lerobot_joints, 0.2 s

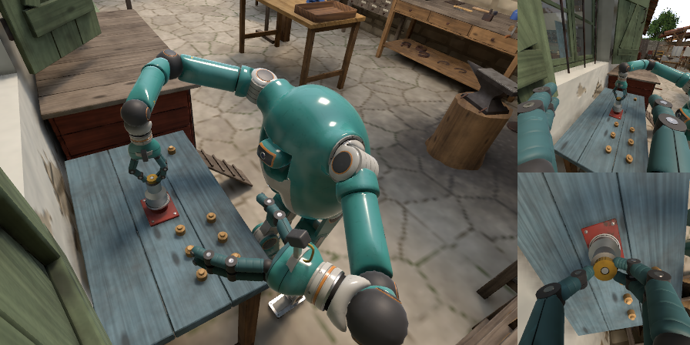R joints 110 57 -80 93 -77 88 73, 512 -136 158, 1 1 -100, -97 23 0, 25, tips 0 -21 146, 12 21 147, -12 20 146. L joints 53 65 30 83 -54 90 -123, 471 359 452, 35 -93 -7, -93 -36 2, 126, tips 0 75 145, 12 -74 147, -12 -74 147. Torso joints 450. Base. Camera 612 625 852, -41 -61 -68, -86 51 6
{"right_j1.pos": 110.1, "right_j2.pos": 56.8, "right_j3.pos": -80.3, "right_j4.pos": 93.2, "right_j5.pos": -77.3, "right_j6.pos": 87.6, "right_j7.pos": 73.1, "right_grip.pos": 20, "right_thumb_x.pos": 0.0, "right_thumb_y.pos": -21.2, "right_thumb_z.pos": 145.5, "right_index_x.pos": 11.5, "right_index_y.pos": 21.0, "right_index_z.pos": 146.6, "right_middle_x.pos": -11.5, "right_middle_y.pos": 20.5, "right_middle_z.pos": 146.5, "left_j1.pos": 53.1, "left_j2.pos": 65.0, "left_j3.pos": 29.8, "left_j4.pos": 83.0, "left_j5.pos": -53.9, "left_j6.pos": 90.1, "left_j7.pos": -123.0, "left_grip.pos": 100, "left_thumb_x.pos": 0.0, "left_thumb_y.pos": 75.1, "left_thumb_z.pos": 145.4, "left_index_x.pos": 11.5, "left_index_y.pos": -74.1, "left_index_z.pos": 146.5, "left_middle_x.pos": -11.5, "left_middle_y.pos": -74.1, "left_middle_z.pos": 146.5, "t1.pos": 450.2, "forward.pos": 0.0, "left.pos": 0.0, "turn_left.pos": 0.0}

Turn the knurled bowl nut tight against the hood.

{"right_j1.pos": 112.1, "right_j2.pos": 57.3, "right_j3.pos": -83.5, "right_j4.pos": 93.5, "right_j5.pos": -75.8, "right_j6.pos": 85.5, "right_j7.pos": 100.3, "right_grip.pos": 8, "right_thumb_x.pos": 0.0, "right_thumb_y.pos": -9.5, "right_thumb_z.pos": 141.4, "right_index_x.pos": 11.5, "right_index_y.pos": 12.2, "right_index_z.pos": 144.2, "right_middle_x.pos": -11.5, "right_middle_y.pos": 12.9, "right_middle_z.pos": 144.2, "left_j1.pos": 53.0, "left_j2.pos": 65.0, "left_j3.pos": 29.8, "left_j4.pos": 83.0, "left_j5.pos": -53.9, "left_j6.pos": 90.1, "left_j7.pos": -123.1, "left_grip.pos": 100, "left_thumb_x.pos": 0.0, "left_thumb_y.pos": 75.2, "left_thumb_z.pos": 145.4, "left_index_x.pos": 11.5, "left_index_y.pos": -74.1, "left_index_z.pos": 146.5, "left_middle_x.pos": -11.5, "left_middle_y.pos": -74.1, "left_middle_z.pos": 146.5, "t1.pos": 450.7, "forward.pos": 0.0, "left.pos": 0.0, "turn_left.pos": 0.0}
